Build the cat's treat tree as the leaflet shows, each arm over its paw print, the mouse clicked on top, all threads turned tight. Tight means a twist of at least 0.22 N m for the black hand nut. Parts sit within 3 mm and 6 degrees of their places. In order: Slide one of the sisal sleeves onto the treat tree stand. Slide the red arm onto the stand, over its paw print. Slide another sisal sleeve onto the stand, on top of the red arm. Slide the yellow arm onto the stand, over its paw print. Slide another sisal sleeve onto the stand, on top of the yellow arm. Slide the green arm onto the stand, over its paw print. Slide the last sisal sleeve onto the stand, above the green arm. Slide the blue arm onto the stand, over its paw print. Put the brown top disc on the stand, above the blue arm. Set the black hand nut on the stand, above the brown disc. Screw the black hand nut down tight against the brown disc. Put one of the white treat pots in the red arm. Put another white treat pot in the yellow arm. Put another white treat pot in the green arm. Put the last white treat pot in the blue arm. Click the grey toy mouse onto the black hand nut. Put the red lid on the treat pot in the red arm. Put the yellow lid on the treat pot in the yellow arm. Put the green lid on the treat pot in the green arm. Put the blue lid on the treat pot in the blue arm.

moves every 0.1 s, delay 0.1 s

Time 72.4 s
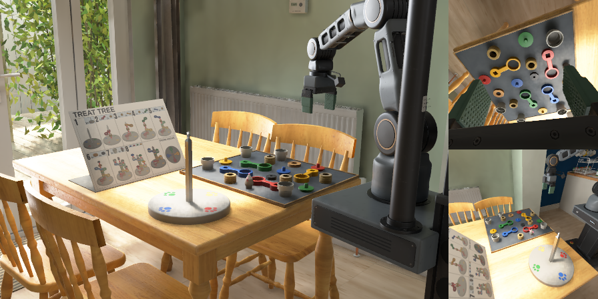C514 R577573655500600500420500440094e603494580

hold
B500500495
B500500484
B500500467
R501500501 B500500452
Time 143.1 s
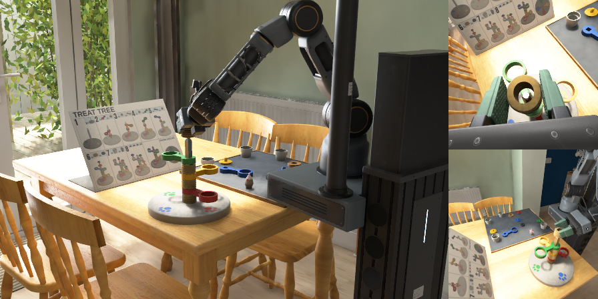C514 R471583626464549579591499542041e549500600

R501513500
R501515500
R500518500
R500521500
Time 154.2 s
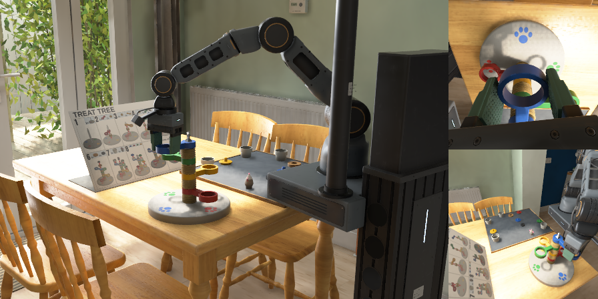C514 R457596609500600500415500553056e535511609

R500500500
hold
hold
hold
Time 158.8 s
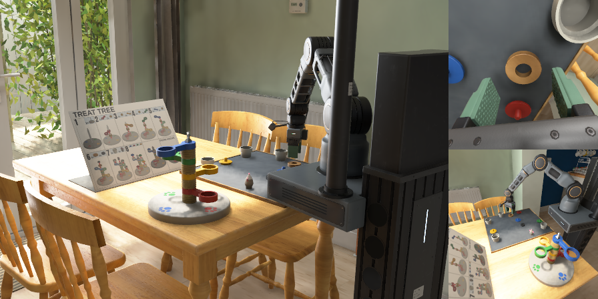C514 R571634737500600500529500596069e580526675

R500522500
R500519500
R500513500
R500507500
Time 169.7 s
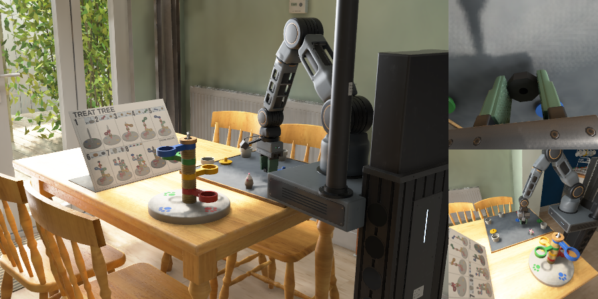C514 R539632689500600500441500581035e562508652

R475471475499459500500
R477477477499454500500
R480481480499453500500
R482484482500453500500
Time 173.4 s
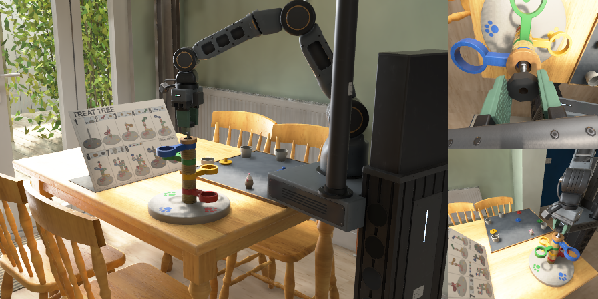C514 R472580624501600501549499587035e551499614

R500505500
R501505501
R501505500
R500504500
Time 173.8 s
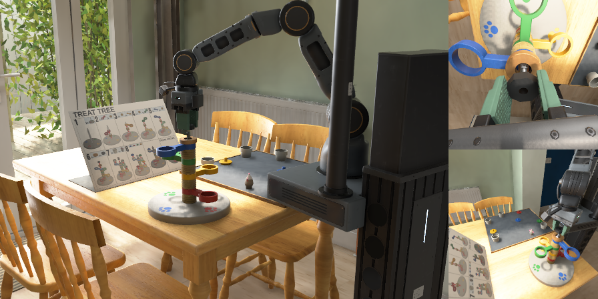C514 R473582624501600501549499587035e550500614

R500504500
R500505500
R500505500
R500505500
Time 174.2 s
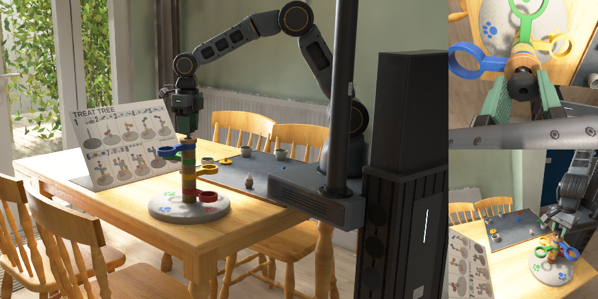C514 R472584624501600501549499587035e549500614

R500505500
R500505500
R500505500
R500504500
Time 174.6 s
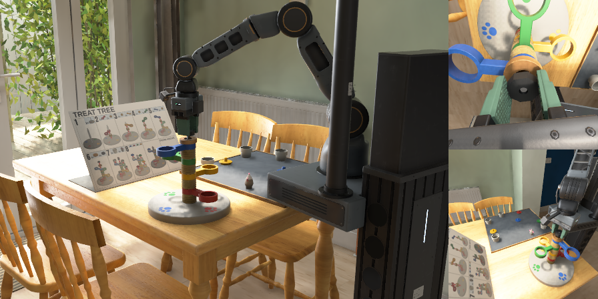C514 R472586624501600501549499587035e549501614

R500503500
hold
R500500500
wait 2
R500500500500522500500
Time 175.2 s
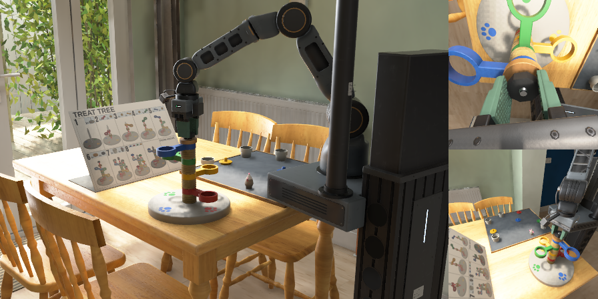C514 R473587624501600501549499587035e548501614

R500500500500544500500
R500500500500550500500
R500500500500551501500
R500500500500551501500
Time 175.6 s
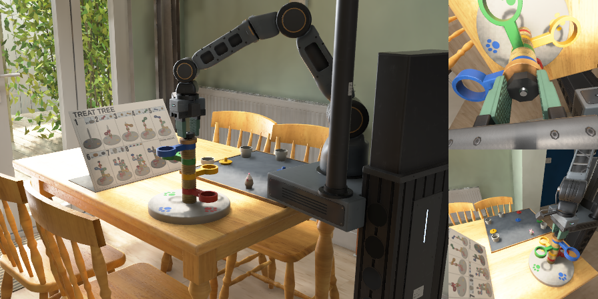C514 R473587624501600501591499542035e548501614

R500500500500551501500
R500500500500551501500
R500500500500551501500
R500500500500552501500
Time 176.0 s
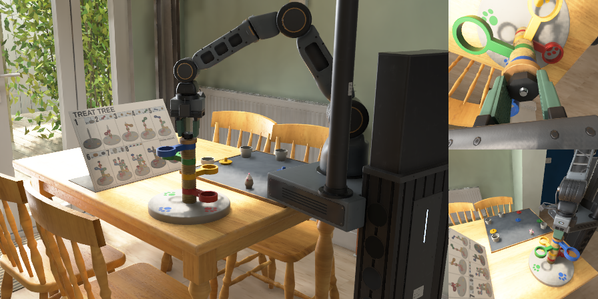C514 R473587624501600500594499465035e548501614

R499500500500551501500
R499500500500551501500
R499500500500552501500
R499500500500551501500
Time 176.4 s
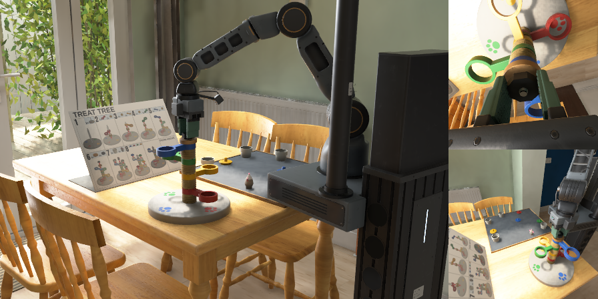C514 R473587624501600500541500409035e548501614

R499500500500551501500
R499500500500551501500
R499500500500551501500
R499500500501551500500
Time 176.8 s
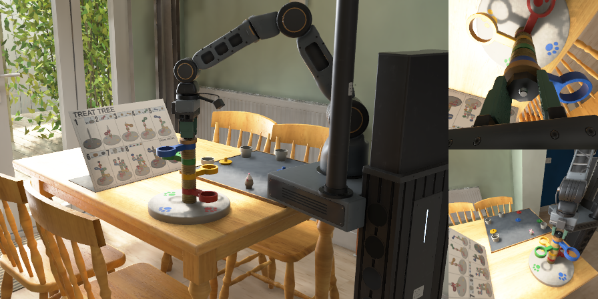C514 R473587624501600500464500407035e549501614

R499500501501551500500
R499500501501551501500
R499500501501551500500
R499500501500551500500
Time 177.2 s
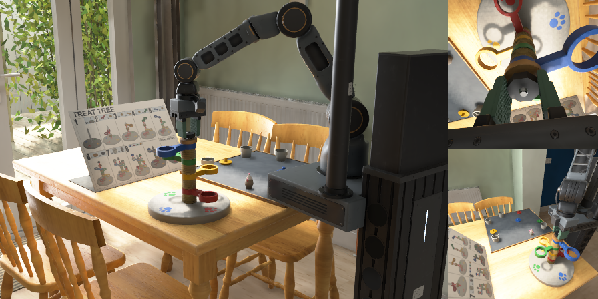C514 R473588624501600500408501460035e548501614

R499500501500552500500
R499500501501551500500
R499500501501551500500
R500500501500551500500
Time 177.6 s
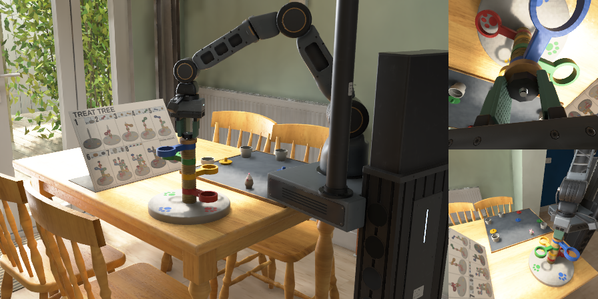C514 R473588624500600500407500537035e548501614

R500500501500552500500
R500500501500552500500
R500500501500548500514
R500500501500529500500
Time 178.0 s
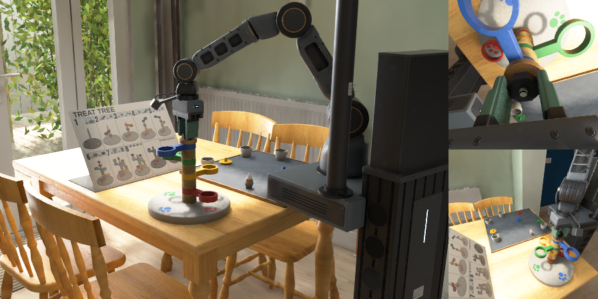C514 R473588624500600500460500592035e548501614

R500500501500510500500
hold
hold
hold
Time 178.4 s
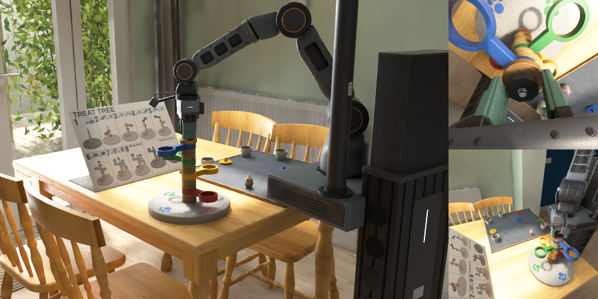C514 R472588624500600500477500597049e548501614

hold
hold
R500500500500478500500
R500500500500456500500
R500500499500449500500
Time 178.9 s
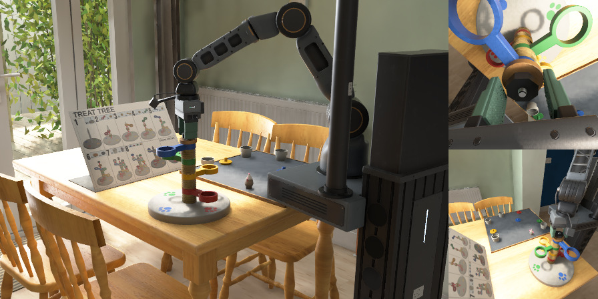C514 R472588624500600500447500585049e548501614

R501500499500449500500
R501500500500449500500
R500500501500449500500
R500500500500449500500
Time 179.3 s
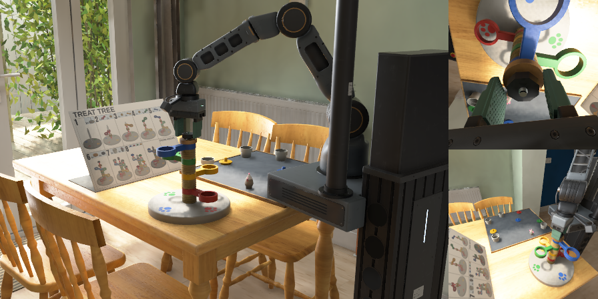C514 R473588624500600500405500531049e548501614

R500500500500450500500
R501499500501450500500
R501500500501450500500
R500500500500449500500
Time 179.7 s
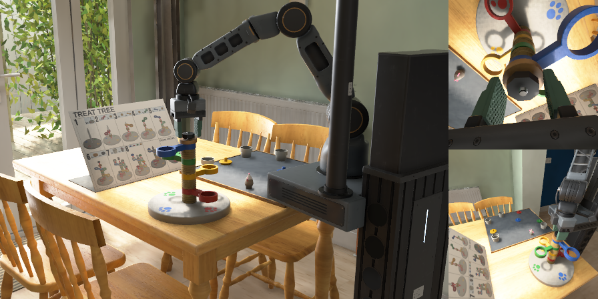C514 R473588624500600501415500447049e549501614

R500500501500449499500
R500500501500449499500
R500500500500449500500
R500500500500449500500
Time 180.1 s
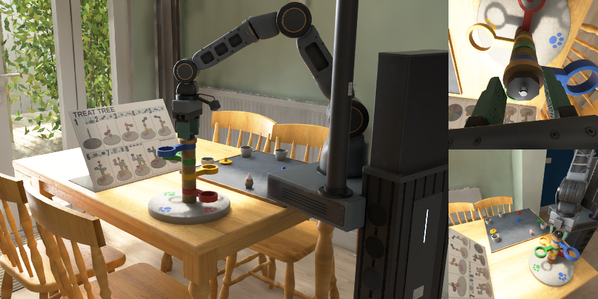C514 R473588624500600500478500402049e548501614

R500500500500449500500
R500500500500449500500
R500500500500449500500
R500500500500449500500
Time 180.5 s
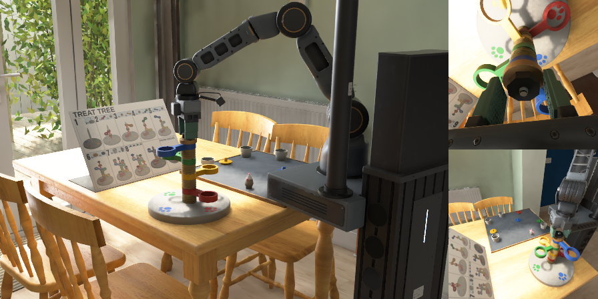C514 R473588624500600500554500416049e548501614

R500500501501450500500
R500500501501450500500
R500499500500449500500
R500500500500449500500
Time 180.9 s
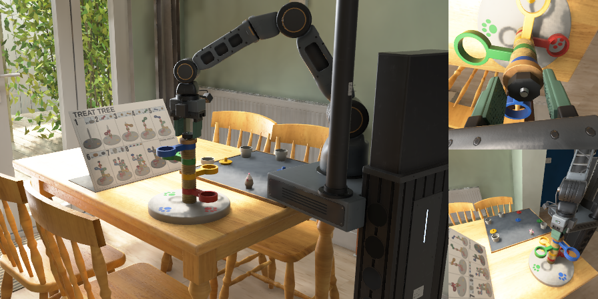C514 R473588624500600500598500478049e548501614

R500500500500449500500
R500500500500449500500
R500500500500450500500
R500500500501450500500
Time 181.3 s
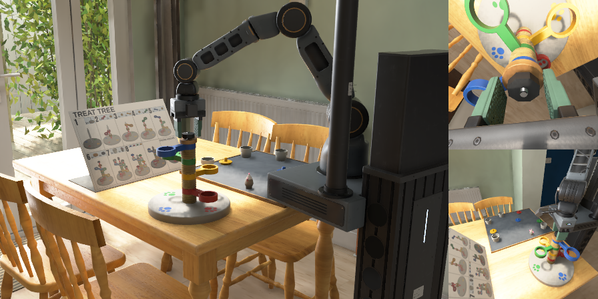C514 R473588624500600500584500554049e548501614

R500500500501453500500
R500500500500470500500
hold
hold
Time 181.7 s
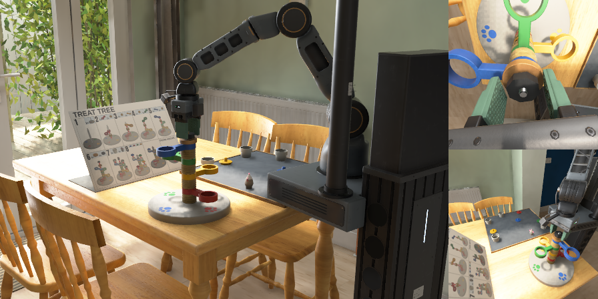C514 R473588624500600500552500586049e548501614

R500499500500500500476
hold
R500500500
hold
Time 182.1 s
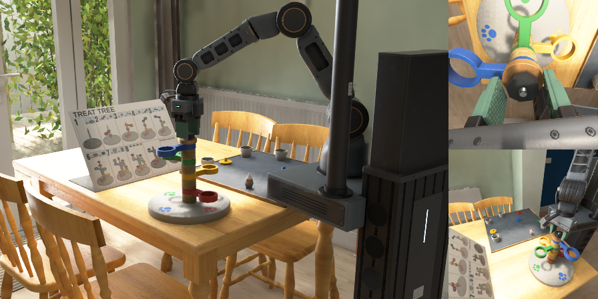C514 R473588624500600500552500586049e548501614

hold
hold
hold
hold
R500500500500522500500
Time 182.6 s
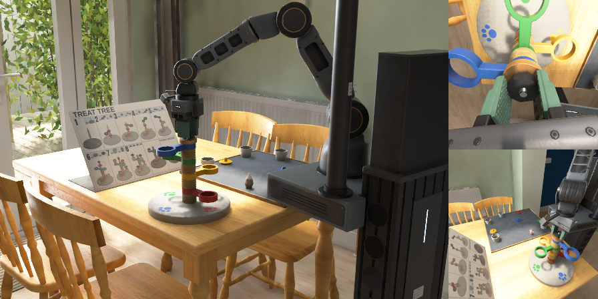C514 R473588624500600500552500586035e548501614

R500500500500544500500
R500500500500550500500
R500500500500551500500
R500500500500552500500
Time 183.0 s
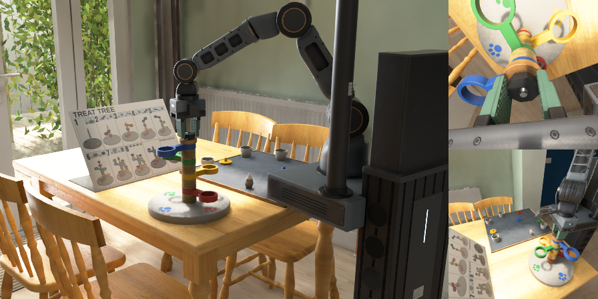C514 R473588624500600501596499529035e548501614

R500500500500551500500
R500500500500550501500
R500500500500551501500
R500500500500551501500
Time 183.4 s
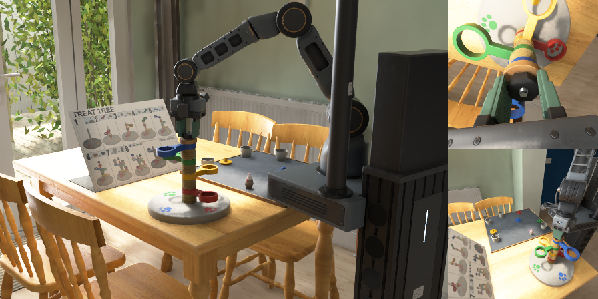C514 R473588624501600501588500453035e548501614

R499500500500550501500
R499500500500551501500
R499500500500552501500
R499500500500551501500
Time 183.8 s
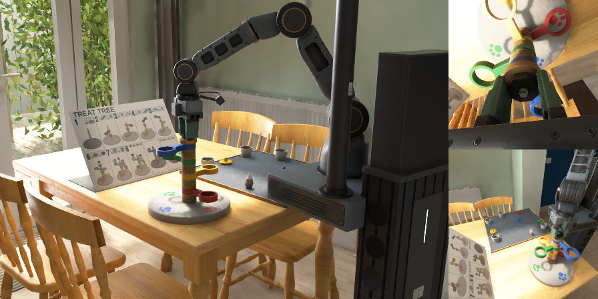C514 R473588624501600501529500404035e548501614

R499500500500551501500
R499500500500551501500
R499500500500550501500
R499500500500551501500
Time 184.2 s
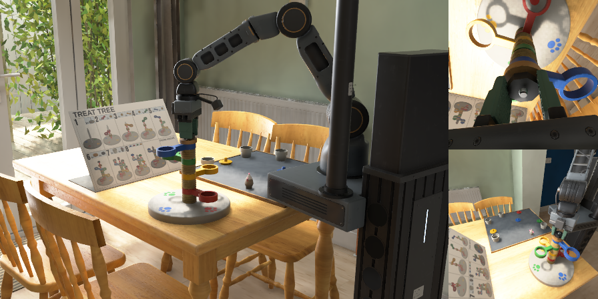C514 R473588624501600500462501408035e548501614

R499500501501551501500
R499500501501551501500
R499500501501551501500
R499500501501551501500
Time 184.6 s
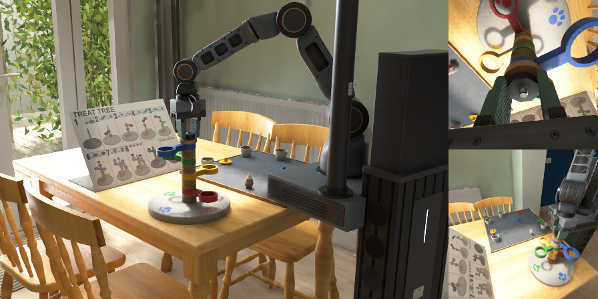C514 R473588624501600500404501471035e548501614

R499500501501550500500
R499500501501551500500
R499500501501551500500
R500500501500552500500
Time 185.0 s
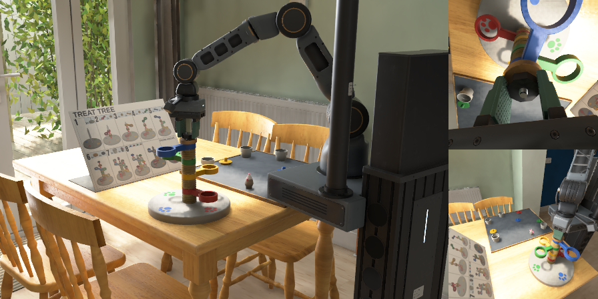C514 R473588624501600500408501538035e548501614

R500500501500551500500
R500500501501550500500
R500500501500547500514
R500500501500529500500
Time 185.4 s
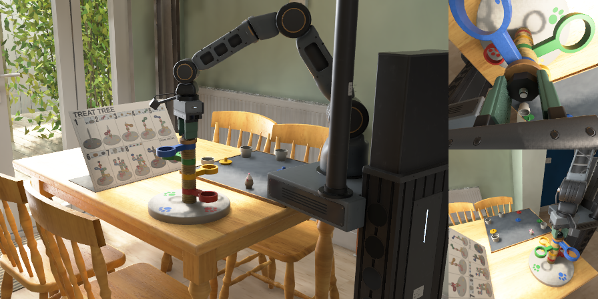C514 R472588624500600500468500595035e548501614

R500500501501510500500
hold
R500500500500500500500
hold
hold
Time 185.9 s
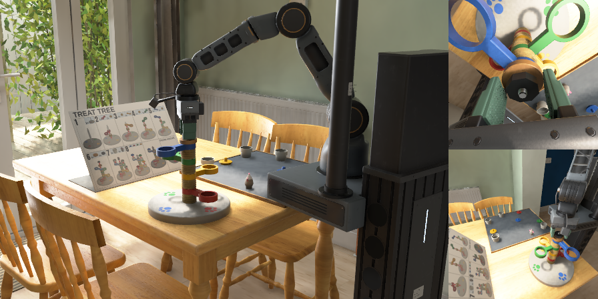C514 R472588624500600501477500597049e548501614

R501500499500478500500
R501500499500456500500
R500499500500450500500
R500500500500449500500
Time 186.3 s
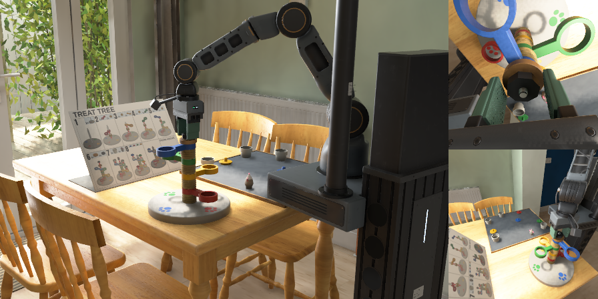C514 R473588624500600500432500573049e548501614

R500500500500449500500
R500500500500449500500
R500500500500449500500
R501500500500450500500
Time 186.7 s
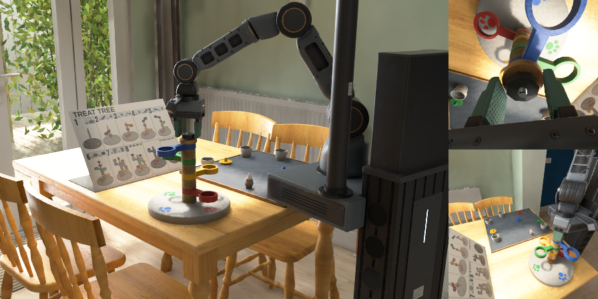C514 R473588624500600500400500502049e548501614

R501500500501450499500
R500500501501450500500
R500500500500449500500
R501500500500449499500
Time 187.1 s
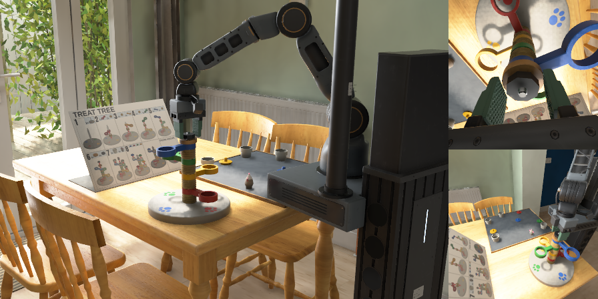C514 R473588624500600501427500431049e548501614

R500500500500450499500
R500500501500449500500
R500500501500449500500
R500499500500449500500
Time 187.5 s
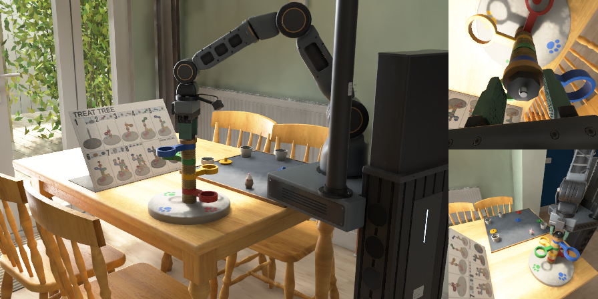C514 R473588624500600500487500401049e548501614

R500500500500449500500
R500500500500449500500
R500500500500449500500
R500500500500449500500
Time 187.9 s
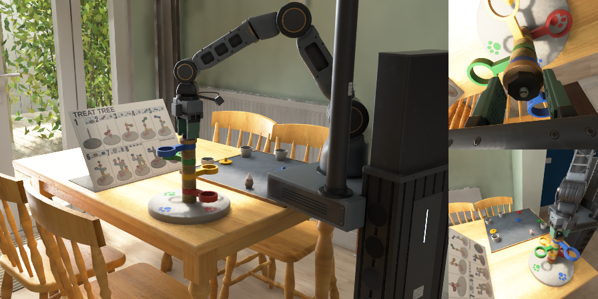C514 R473588624500600500569500428049e548501614

R500500500501450500500
R500500501501449500500
R500500500500450500500
R500500500500449500500
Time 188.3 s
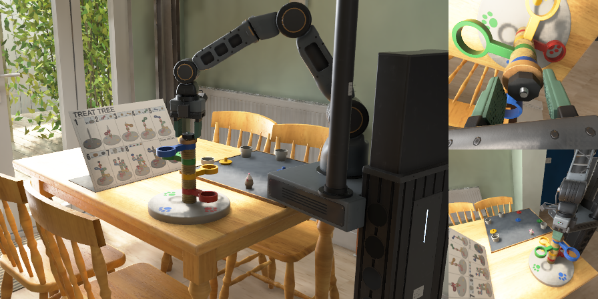C514 R473588624500600500600500497049e548501614

R500500500500449500500
R500500500500449500500
R500500500500449500500
R500500500500453500500
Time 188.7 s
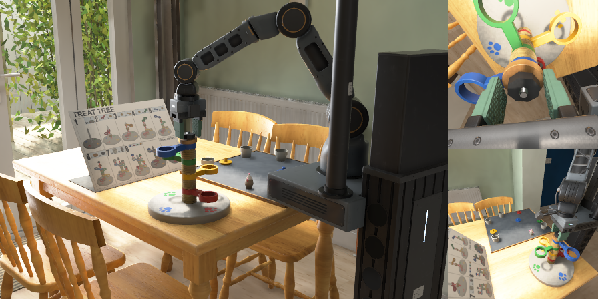C514 R473588624500600500572500569049e548501614

R500499500500472500500
R500499500500490500500
R500500500
R500500500500500500476
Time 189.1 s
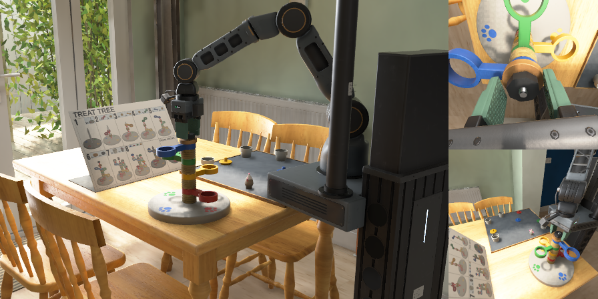C514 R473588624500600500553500585049e548501614

hold
hold
hold
hold
hold
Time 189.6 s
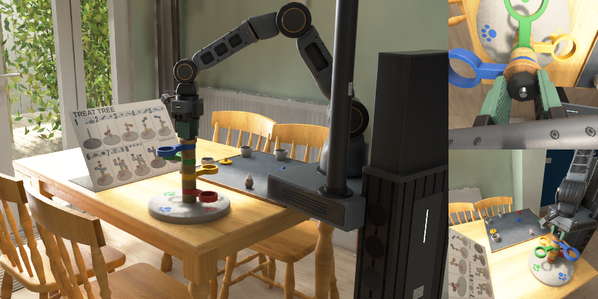C514 R473588624500600500553500585036e548501614

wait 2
R500500500500522500500
R500500500500544500500
R500500500500551500500
R500500500500550500500
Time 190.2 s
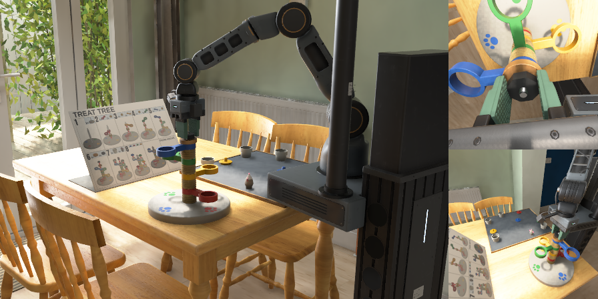C514 R473588624500600500583500555036e548501614

R500500500500550500500
R500500500500551500500
R500500500500551500500
R500500500500551500500
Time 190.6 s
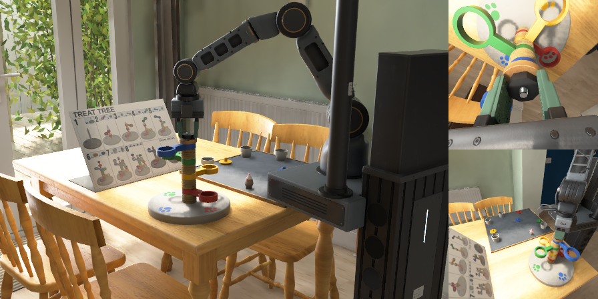C514 R473588624501600500598500481036e548501614

R500500500500551500500
R500500500500551500500
R499500500500551501500
R499500500500551501500
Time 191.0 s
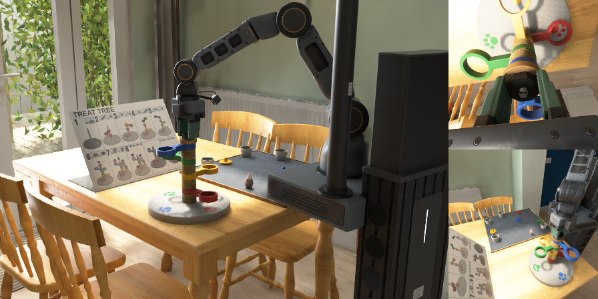C514 R473588624501600500555500417036e548501614

R499500500500551501500
R499500500500551500500
R499500500500551500500
R499500500500551501500
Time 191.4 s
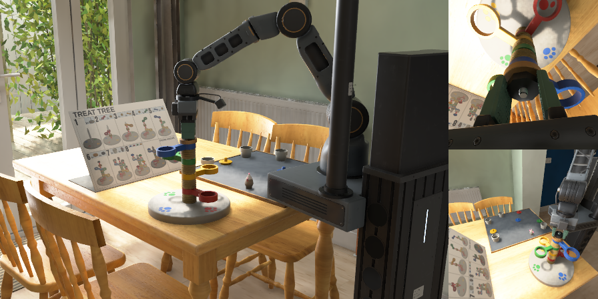C514 R473588624501600500480500402036e548501614

R499500500500551501500
R499500500500551501500
R499500501500551501500
R499500501500551501500
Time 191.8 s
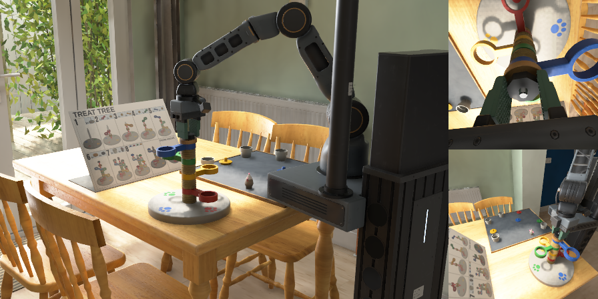C514 R473588624501600500417501445036e548501614

R499500501500550501500
R499500501500551501500
R499500501500551501500
R499500501500551501500
